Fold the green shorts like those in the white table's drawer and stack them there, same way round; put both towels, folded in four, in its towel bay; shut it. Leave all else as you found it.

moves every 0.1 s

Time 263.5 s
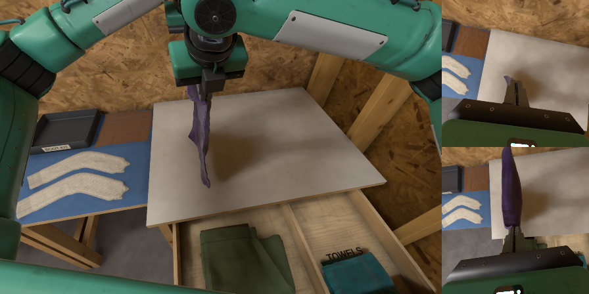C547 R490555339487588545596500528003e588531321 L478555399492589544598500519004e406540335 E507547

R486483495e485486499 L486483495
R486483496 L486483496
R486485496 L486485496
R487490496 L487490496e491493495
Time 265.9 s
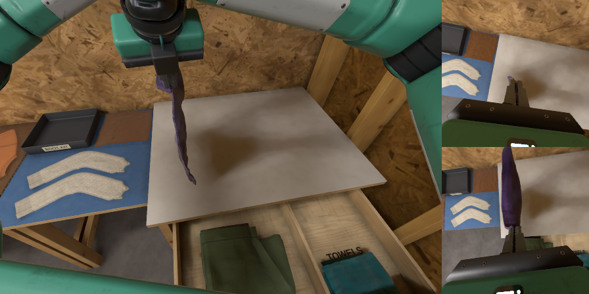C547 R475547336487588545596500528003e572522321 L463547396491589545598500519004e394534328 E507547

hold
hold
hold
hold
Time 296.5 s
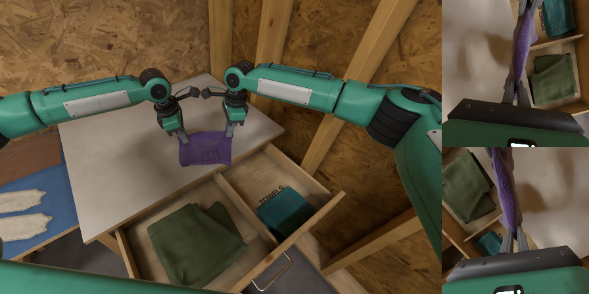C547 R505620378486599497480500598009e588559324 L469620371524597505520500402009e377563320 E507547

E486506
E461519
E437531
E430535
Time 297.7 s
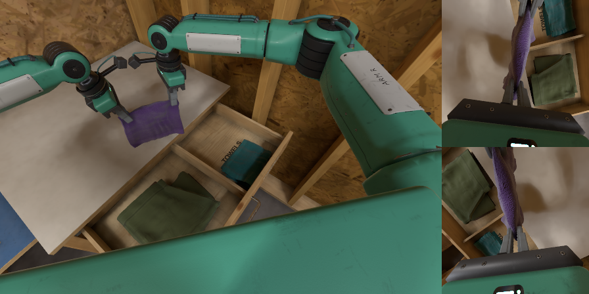C556 R459617375488599493451500587009e554556349 L427617357521597512550500413009e355560279 E489556

hold
hold
hold
hold
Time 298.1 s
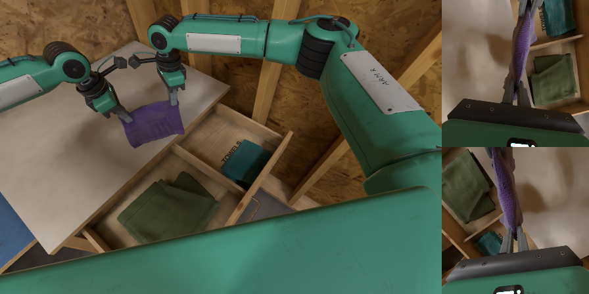C556 R459617375488599493451500587009e554556349 L427617357521597512550500413009e355560279 E489556

hold
hold
hold
hold
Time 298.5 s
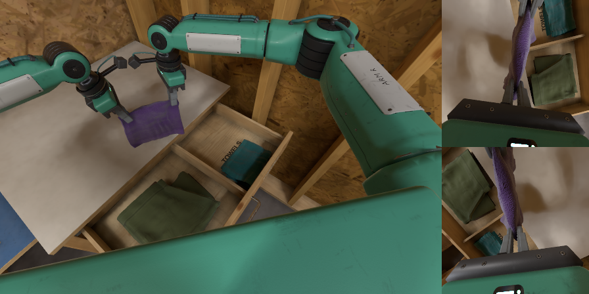C556 R459617375488599493451500587009e554556349 L427617357521597512550500413009e355560279 E489556

hold
hold
hold
hold
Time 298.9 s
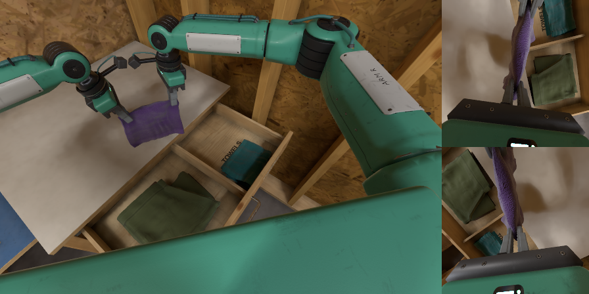C556 R459617375488599493451500587009e554556349 L427617357521597512550500413009e355560279 E489556

hold
hold
hold
R509499505501498501500 L510499502500498501500
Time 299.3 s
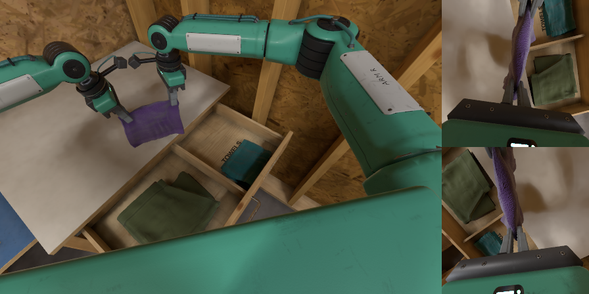C556 R459617375488599493451500587009e554556349 L427617357521597512550500413009e355560279 E489556

R516500510501495501500 L519500506501496501500
R520501513501495501500 L524501507501495501500
R520501513501495501500 L524501507501495501500
R518501512501494501500 L522501507501495501500
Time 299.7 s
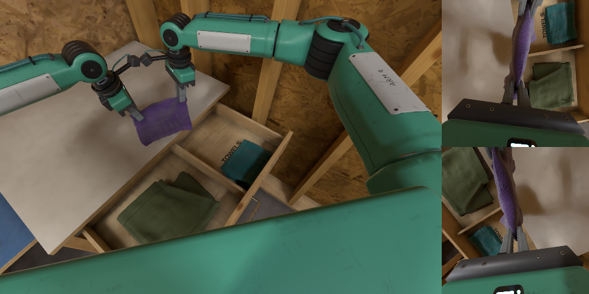C556 R466618380487599493444498583009e560557349 L436618360519597515556502417009e360561286 E489556

R518501512501494501500 L521500506501495501500
R518501512501495501500 L522500506502494501500
R518500513502495501500 L522500507502494501500e515497517
R519500513502494501500e509499500 L522501507501495501500e516498517
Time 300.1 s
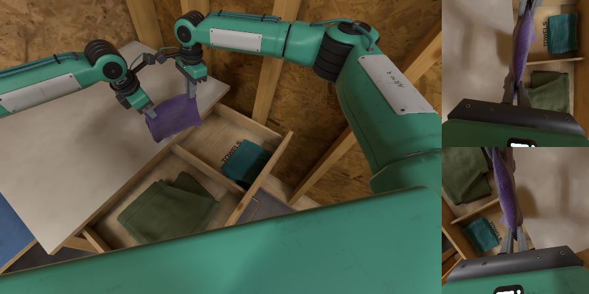C556 R473618386486599494438496578009e566558349 L445618363516597518563504422009e366560293 E489556

R519500512501494501500 L522500506501495501500
R518500512501495501500 L522500507501494501500
R518502512501495501500 L522501507501494501500
R517501512502494501500 L522501507501494501500
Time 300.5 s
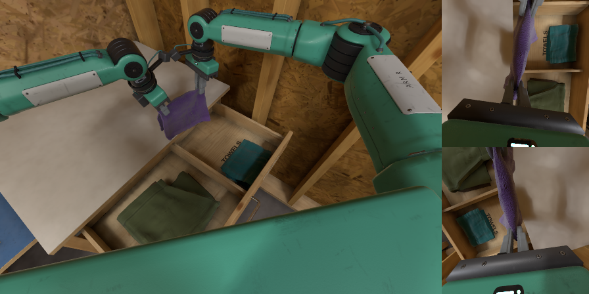C556 R481619392485599494431494572009e571558349 L455619367513597520569506428009e373561300 E489556

R517500511502494501500 L522501507501494502500
R517500512501495501500 L522501506501495501500
R517501512501495501500 L522500506502495501500
R517501511501494501500 L522501507502494501500
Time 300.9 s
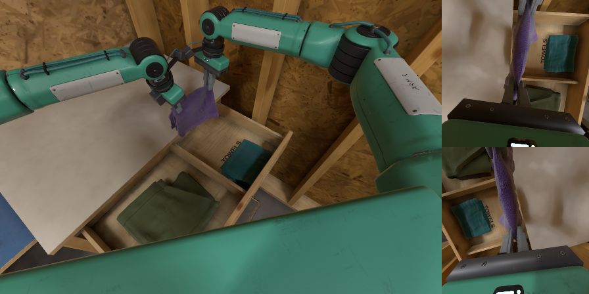C556 R488620398484599494426492566009e575559348 L464620370510597523574508433009e382562306 E489556

R517500511501494501500e504500499 L522501507501494501500e521498514
R517500512502495501500 L521501507501494501500
R515502511502495501500 L520501506501495501500
R509508506502497502500 L512507503502497502500
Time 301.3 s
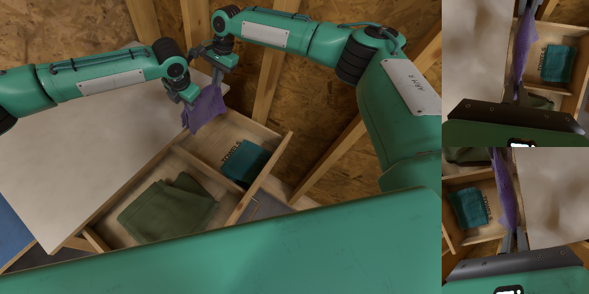C556 R495621403483598495420489560009e578560347 L474621374506597525579510440009e391562312 E489556

R503514502503499503500 L503514500503499503500
R500517499503500503500 L498517499503499504500
R499517499503500503500 L498517498503499504500
R499517499503500504500 L499518498503500504500
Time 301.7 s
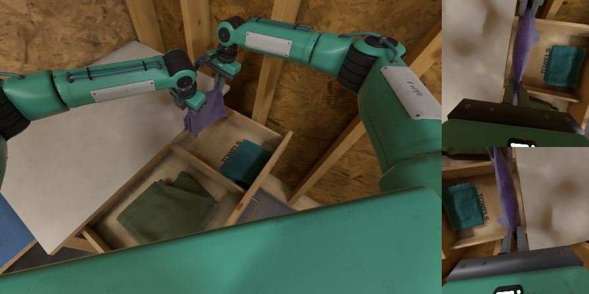C556 R496628404478598498421483558009e581565346 L475628375501596529579517441009e394564313 E489556

R500517499503500504500 L499517499503500504500
R500517499503500504500e503510498 L499517499503500504500
R499516499504500504500 L499517499503500504500
R498516500504500504500 L498516499504500504500
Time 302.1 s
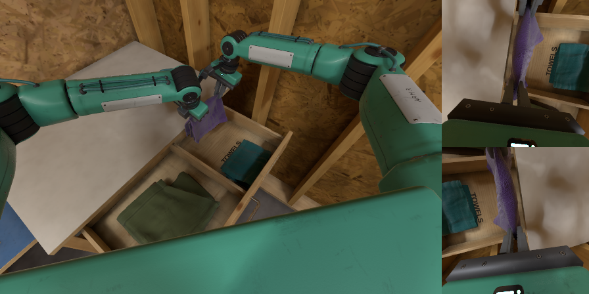C556 R496637404472596503422476558009e584569345 L474637375496595532578524442009e396568314 E489556

R498516500504500505500 L497516500504500505500
R497516501504500506500 L497516501504500506500e510504504
R497516501505500506500 L497516501504500506500
R497515501505500506500 L497515500505500506500
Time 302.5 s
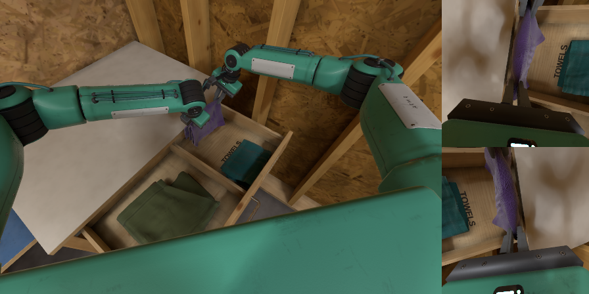C556 R495644405465593508424466556009e586575343 L473644376488592538576533444009e399570315 E489556

R497515500504500506500 L497516500505500506500
R497515500504500505500 L496515500504500506500
R497515501505500505500e500511497 L496514501504500505500
R497513501504500505500 L497513501504500504500
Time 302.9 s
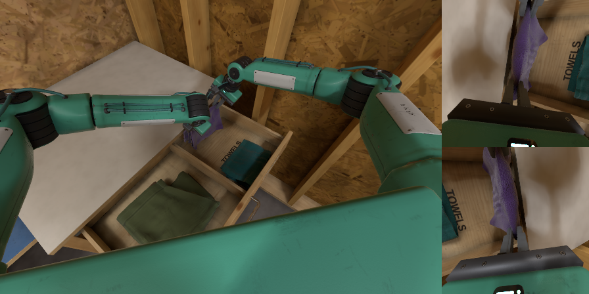C556 R493652406457589514427457553009e588580341 L472651376481588543573543446009e402573315 E489556

R498511501503500504500 L497511501504500504500
R497510501503500504500 L497510501503500504500
R496509501503500504500 L497510501503500504500
R497509501503500504500 L497510500503500504500
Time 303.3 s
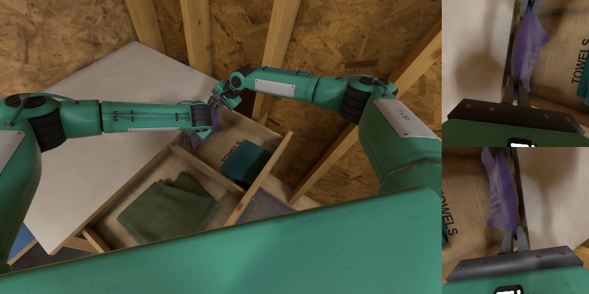C556 R492657407452586518430450551009e589585340 L471657378476585548570549448009e405577316 E489556

R497509501503500504500 L497510500503500504500
R497509501503501504500 L496509501503500504500
R497509500503500503500 L496509501503499504500e508503502
R498505500502500502500
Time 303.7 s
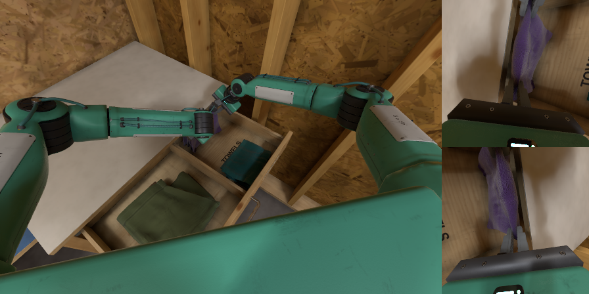C556 R491661408447582521433445549009e589589339 L469662378471581551567555450009e408579316 E489556

L499500499501500501500
hold
L499499499
hold
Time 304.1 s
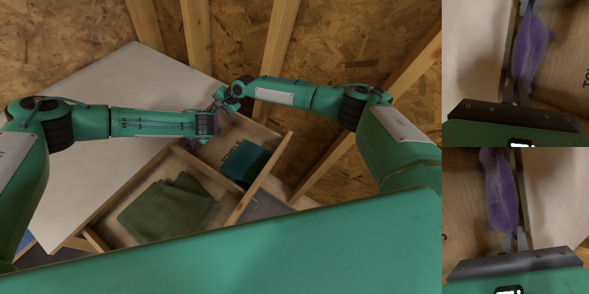C556 R491662408447582522434444549009e589589338 L469662379471581551567556451009e408578316 E489556

hold
R499499499 L499499499
R498499499 L498499499
hold
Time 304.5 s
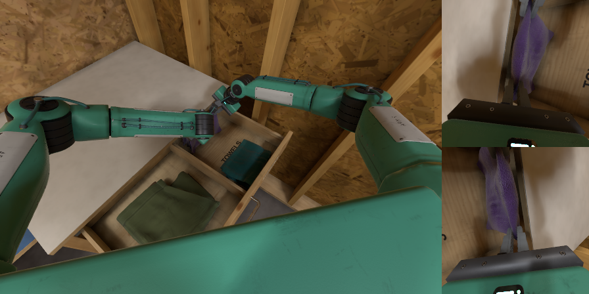C556 R491662408447582521433444549009e589589338 L469662379471581551567556451009e408578316 E489556

hold
hold
hold
hold
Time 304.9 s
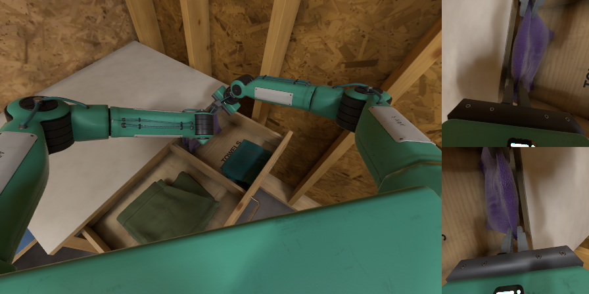C556 R490662408447582521433444549009e589589338 L469662379471581551567556451009e408578316 E489556

hold
hold
hold
hold
R500501499 L499502499
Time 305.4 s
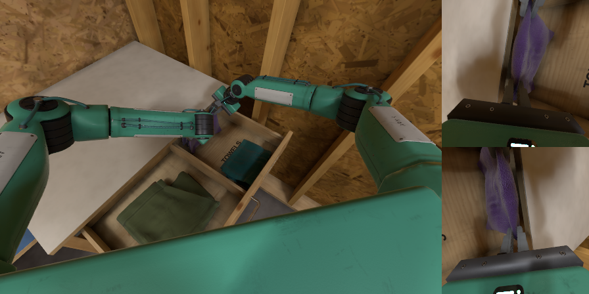C556 R491662408447582522433444549009e589589338 L469662379471581551567556451009e408578316 E489556

R499505499 L499506499
R499506499 L499507499
R499506499 L500507499
R499506499 L500506498
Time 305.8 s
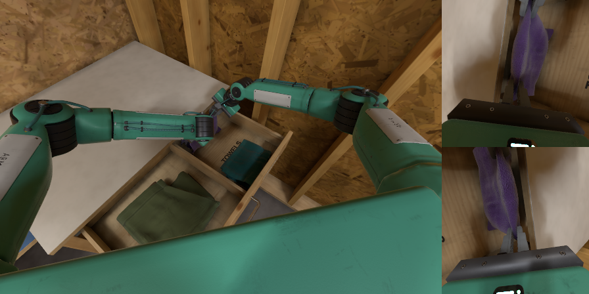C556 R490665408447582521433444549009e588591338 L469665379471581551567556451009e409580316 E489556

R500506498 L500506498
R504503495 L503504496
R509501492e508498498 L508501492
R511500491 L511499491
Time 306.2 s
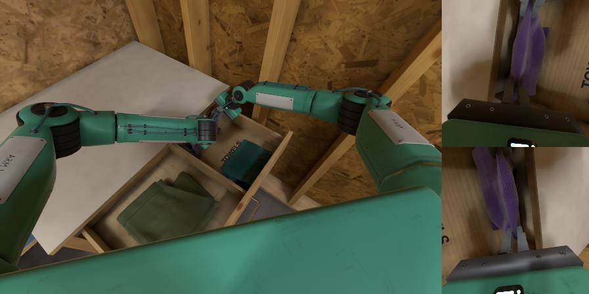C556 R493667406447582522434444549009e590592337 L471667377471581551567556451009e410582316 E489556

R511499491 L511499491
R510500491 L510500491
R510500491 L510500491
R510500491 L510501491
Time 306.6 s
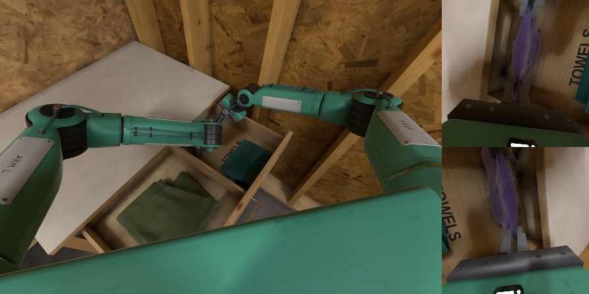C556 R498668403447582522434444549009e595591335 L476668373471581551567556451009e413584316 E489556

R510501491 L510501491
R509501491 L509501491
R510501492 L509501491e509501502
R509501492 L509501492
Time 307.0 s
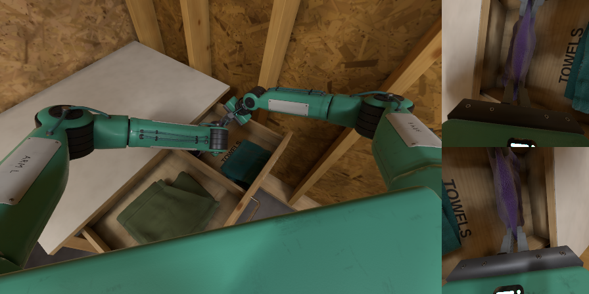C556 R502669399447582522434444549009e600591333 L481669370471581551567556451009e416585317 E489556

R509501491 L509501492
R510501491 L509501491
R509501492 L509500492
R505500495 L505500495
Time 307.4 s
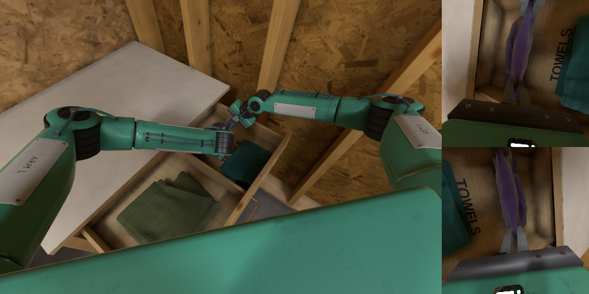C556 R506669396447582522434444549009e605591331 L485669367471581551567556451009e419586317 E489556

hold
hold
R499498499
hold
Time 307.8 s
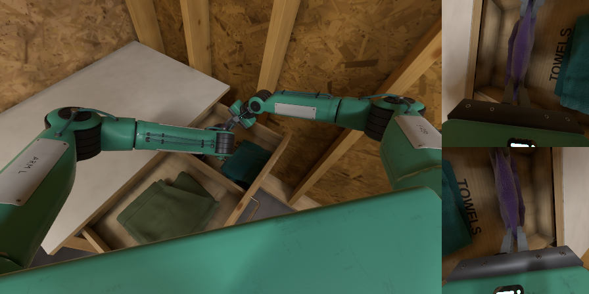C556 R507669396447582522433444549009e605591331 L485670367471581551567556451009e420587317 E489556

R500499498 L500499498
R502501497500500500500 L503501496
R506504494499500499500 L506504494500500500500
R508506493 L507506493499500499500
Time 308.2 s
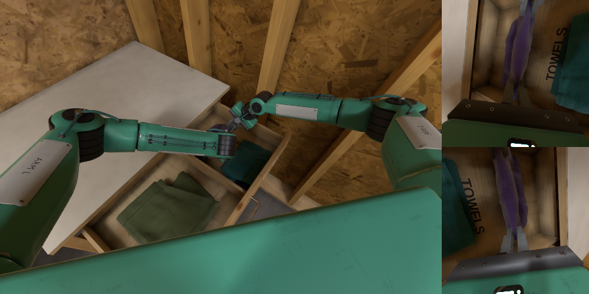C556 R508671395447583521433445550009e606591330 L487671365471581551567555450009e421588317 E489556

R508506493500500499500 L507506493
R508505493499500499500 L507505493500500499500
R508506492499500498500 L508506492499500499500
R507507493499500498500 L508507493499500498500
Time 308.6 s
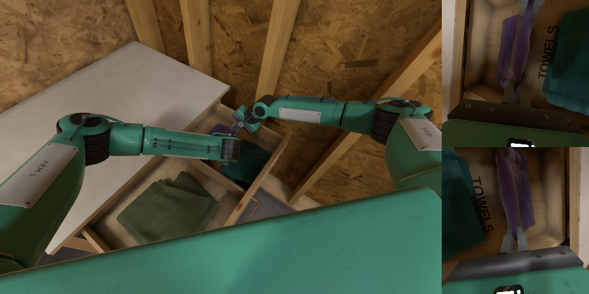C556 R512674392449584520432447550009e608591329 L490675363473583549568553449009e423590316 E489556

R507508494499500498500e499499501 L507508493499500498500
R507508494498500498500 L506508494499500498500
R507508494498500497500 L507508494498500498500
R507509493498500497500 L507508493498500497500
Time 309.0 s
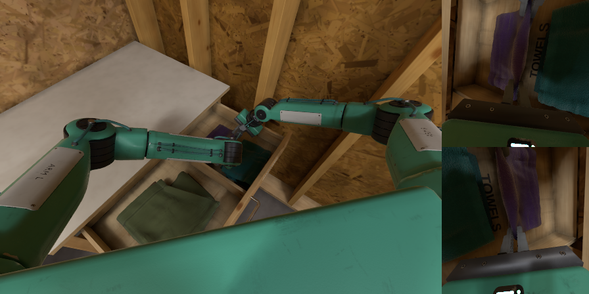C556 R515679390452586517430451552009e609591329 L494679360475585547570549448009e425594315 E489556

R507508493498500497500 L506509493498500497500
R507509494498500497500 L506510494498500497500e504505498
R506510494498500497500 L506510494498500496500
R506511494498500496500 L506510494497500496500
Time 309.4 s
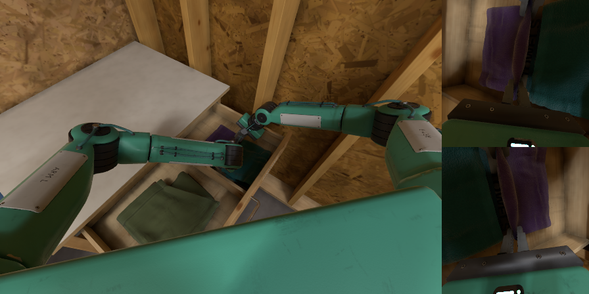C556 R518684387456589514428456553009e608592328 L497684358480587545572544447009e426596314 E489556

R506510495498501496500 L505510494497500496500
R503506496498501497500 L503507496
L501502498
hold
hold
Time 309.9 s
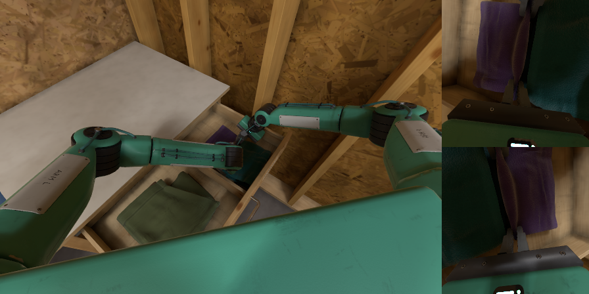C556 R520686387459590513427459554009e608593328 L498686357482588543573542446009e427599313 E489556

R500499499500500500520 L499499499500500499520
R499498499 L499498499
R499497500 L499497499
R498496500 L499497499
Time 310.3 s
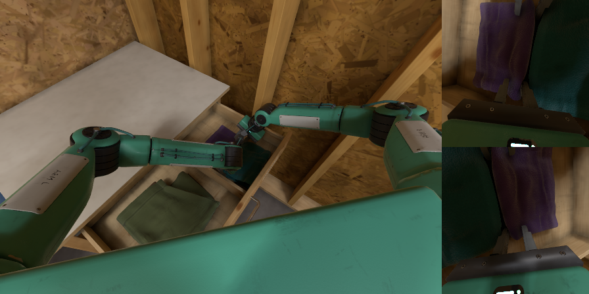C556 R520686387459590512427459555029e608593328 L498686357482589543573541446029e426598313 E489556

R499496499 L499497499
L499497499
hold
R499498499
hold
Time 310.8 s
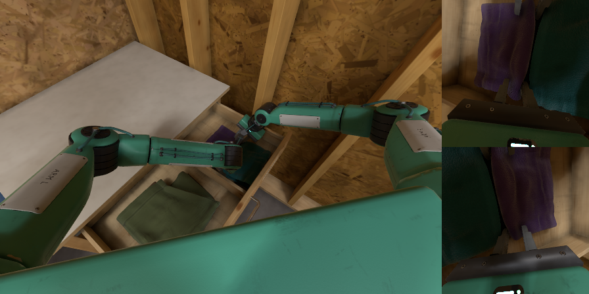C556 R520685387459590512427459555029e608592328 L498685357482589543573541446029e426598313 E489556

hold
R502497497 L502496498
R504494496 L504494496
R505493495 L505493495
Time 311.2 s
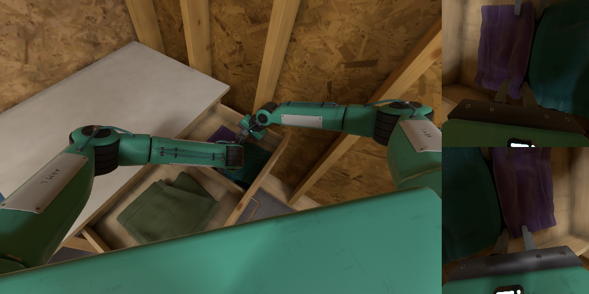C556 R521683386459590513427459554029e609592328 L499684356482589543573541446029e426598313 E489556

R505493495 L505493495
R505493495 L505493495
R505493494 L505493495
R505492494 L505492495499500500500
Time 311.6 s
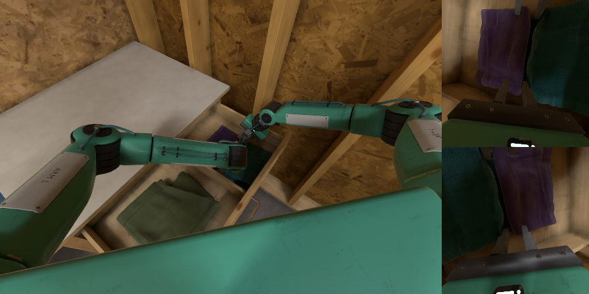C556 R523681384459590513427459555029e613590327 L502681354482589543573541446029e427597314 E489556

R505490495499499499500 L506490495499500499500
R505489495499500498500 L506489494499500499500e502494503
R505489495 L504490494499500499500
R506489494499500499500 L505489495499500498500
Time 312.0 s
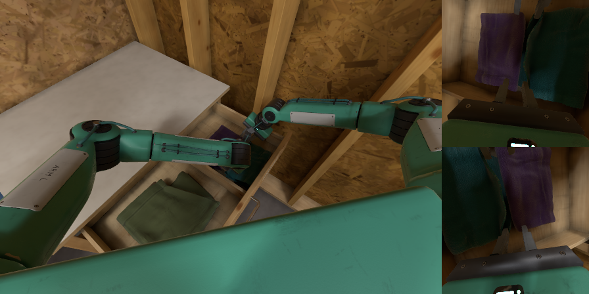C556 R526676382461591512426461555029e616587326 L504677352484590541574539445029e428595315 E489556

R505488495 L505489495
R503484496499500498500 L504485496499500499500
R502481497 L502480497499500499500
R501479497499500499500 L500479498
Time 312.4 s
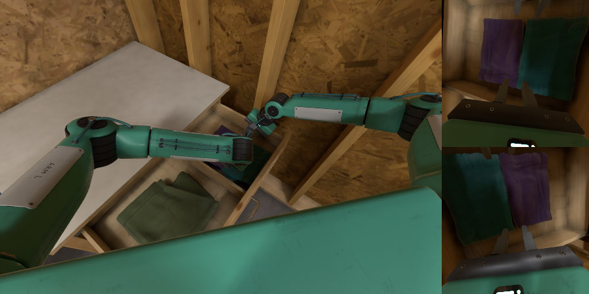C556 R528669381462592510425463555029e618584325 L506670351485591540575537444029e427593316 E489556

R502478497499500499500e503488502 L501479498499500499500
R502478498499500498500 L502478498499500498500
R501480498 L501480497e497489504
R500487498 L500488498
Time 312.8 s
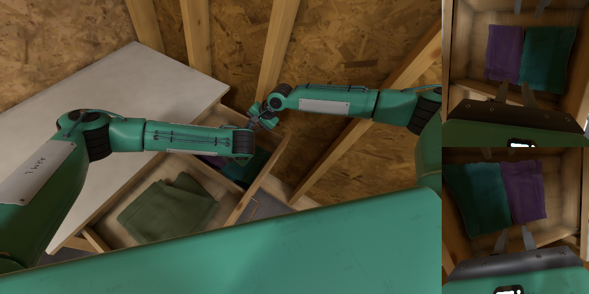C556 R529661380464593509425465556029e621579325 L507661351487591539575535444029e425588317 E489556

L500495499
hold
hold
hold
hold
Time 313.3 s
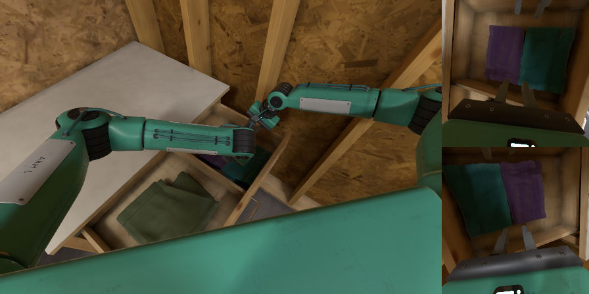C556 R529661380464593509425465556029e621578325 L507661351487591539575535444029e425587318 E489556

R501489491500500500478 L491487497500500499540
R503479484 L483475495499499499540
R504474482501500499500 L481471493499499499540
R504476481 L481472493500499499540
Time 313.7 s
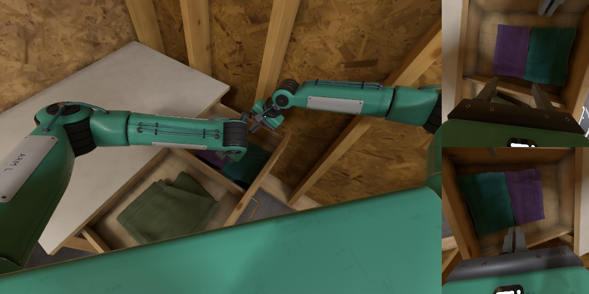C556 R530652374465593510424465555004e626575322 L501651349488592538576533445085e418583318 E489556

R505485479501500500500 L477477494500499498535e475486498
R506494477502501500500 L474483495499498498500e472487496
R507498476502501499500 L472485495498498498500
R507498475 L472485494498498498500
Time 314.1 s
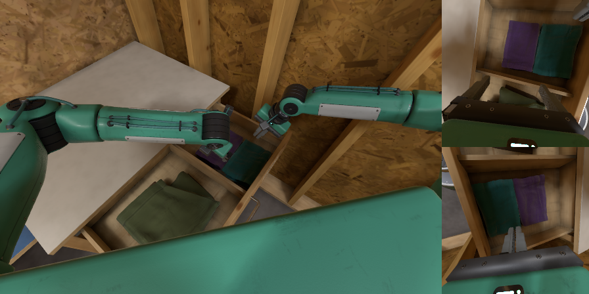C556 R534650364465593512425465556004e632573317 L489643347490593536579529446110e405578316 E489556

R507498475501501499500 L472485494499498498500
R507498475502501499500e511495489 L472485494499498498500
R507497476 L472485494499498498500
R507497476501500500500 L472485494499498497500
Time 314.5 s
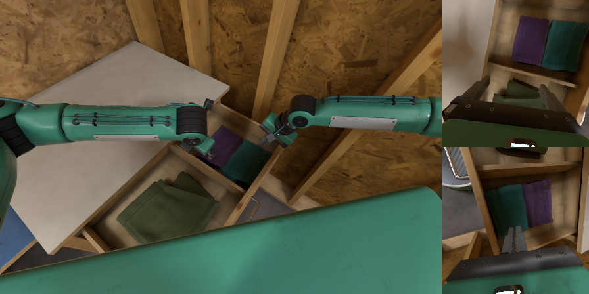C556 R537649354466593515425464555004e637571311 L477637344493594534581526448110e392575311 E489556

R507498475502501499500 L472485494499498497500
R506498476 L472485495499498498500
R505501476501500499500 L471487496499498498500e474489484
R504504477501500500500 L470490496498497498500e472489482
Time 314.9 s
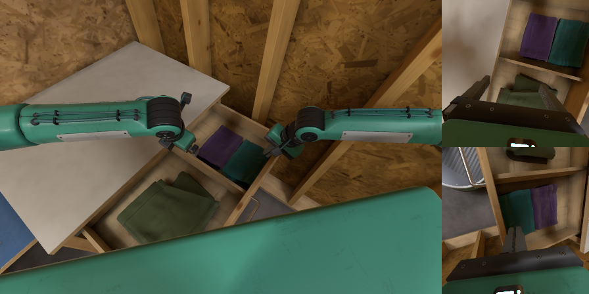C556 R540649343468593517425464555004e642570306 L465631343495594533584522450110e379571304 E489556

R504504478501501500500 L469491496498497497500
R503504477501501499500 L469490496499498497500
R503505477502500499500 L469491496499498497500
R503505477 L469491497499497497500
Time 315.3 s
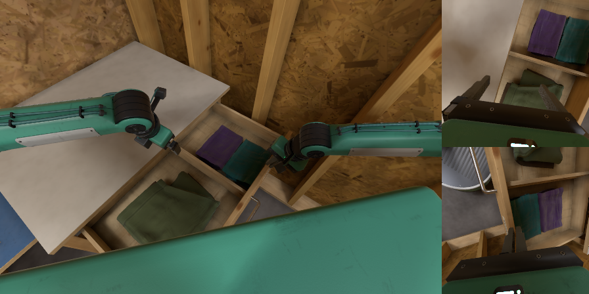C556 R542652334468593520425463555004e645571301 L451627341499595530587516453110e367568294 E489556

R504505477501501500500 L469491496498497498500
R504505478501501499500 L470490496498498498500
R503505478502500499500 L470490496499498497500
R503506479 L470491497499498497500e481491474
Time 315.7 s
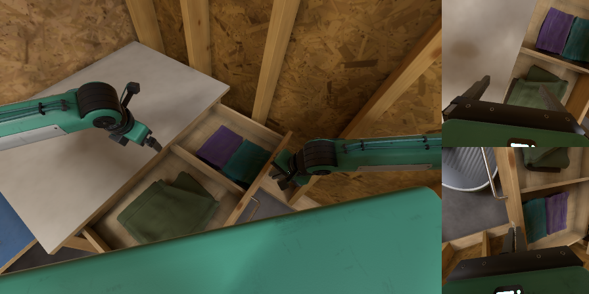C556 R544655325469593522425462555004e647572297 L438623340502596528589511456110e356565282 E489556

R502510485 L469494498499497497500
R500515493 L469497499498497497500
R498517497 L469499500498498497500
R498516498 L469498500499498498500
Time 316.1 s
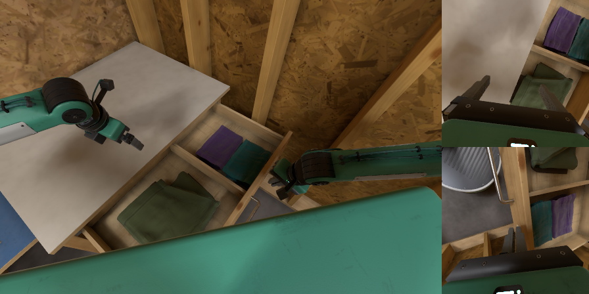C556 R544662322469593522425462555004e646575297 L424622340505596526591506459110e349563270 E489556

R499516498 L469498499499497498500
R499516497 L469498499498497497500
R498516497 L469498499498497497500
R499516497 L471498500499498497500
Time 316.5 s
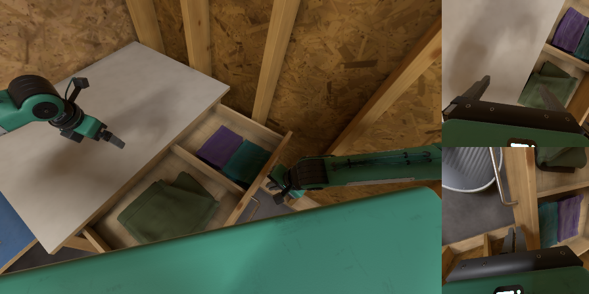C556 R543669321469593522425462555004e644579298 L410621340509597524593501463110e344562259 E489556

R500510498e496504505 L483499500
L494499499500499500500e499497498
hold
hold
